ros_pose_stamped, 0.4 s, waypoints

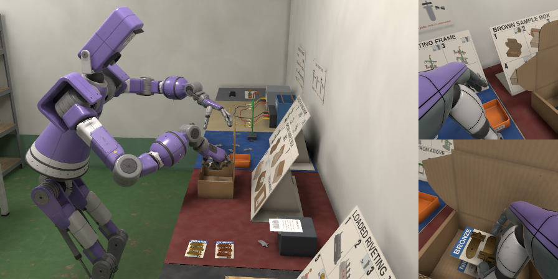R 564 1 912, -5 42 -91, 100 0 -5, 33, tips 15 14 111, 16 79 109, 6 45 63, -10 43 56. L 549 270 1009, 12 -42 -90, -98 8 -17, 96, tips 15 12 123, 21 -106 124, 4 -106 125, -13 -107 122. Base. Camera 685 -1590 1586, -9 94 -33, 100 9 0
right_pose: {position: {x: 0.5643, y: 0.0010, z: 0.9120}, orientation: {x: -0.693, y: -0.688, z: -0.135, w: 0.169}}
right_gripper: {position: 0.0329}
right_thumb: {thumb_x: 0.0154, thumb_y: 0.0136, thumb_z: 0.1109}
right_index: {index_x: 0.0157, index_y: 0.0785, index_z: 0.1086}
right_middle: {middle_x: 0.0061, middle_y: 0.0446, middle_z: 0.0629}
right_ring: {ring_x: -0.0098, ring_y: 0.0434, ring_z: 0.0559}
left_pose: {position: {x: 0.5492, y: 0.2698, z: 1.0091}, orientation: {x: 0.646, y: -0.730, z: 0.201, w: 0.094}}
left_gripper: {position: 0.0960}
left_thumb: {thumb_x: 0.0150, thumb_y: 0.0120, thumb_z: 0.1231}
left_index: {index_x: 0.0211, index_y: -0.1057, index_z: 0.1242}
left_middle: {middle_x: 0.0040, middle_y: -0.1062, middle_z: 0.1253}
left_ring: {ring_x: -0.0125, ring_y: -0.1069, ring_z: 0.1216}
base: {forward: 0.0000, left: 0.0000, turn_left: 0.000}

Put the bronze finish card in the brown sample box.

right_pose: {position: {x: 0.5705, y: 0.0011, z: 0.8495}, orientation: {x: -0.693, y: -0.688, z: -0.136, w: 0.169}}
right_gripper: {position: 0.0180}
right_thumb: {thumb_x: 0.0168, thumb_y: 0.0271, thumb_z: 0.1079}
right_index: {index_x: 0.0178, index_y: 0.0666, index_z: 0.1048}
right_middle: {middle_x: 0.0061, middle_y: 0.0441, middle_z: 0.0636}
right_ring: {ring_x: -0.0098, ring_y: 0.0435, ring_z: 0.0559}
left_pose: {position: {x: 0.5490, y: 0.2701, z: 1.0089}, orientation: {x: 0.646, y: -0.730, z: 0.201, w: 0.094}}
left_index: {index_x: 0.0211, index_y: -0.1056, index_z: 0.1242}
base: {forward: 0.0001, left: -0.0002, turn_left: 0.000}
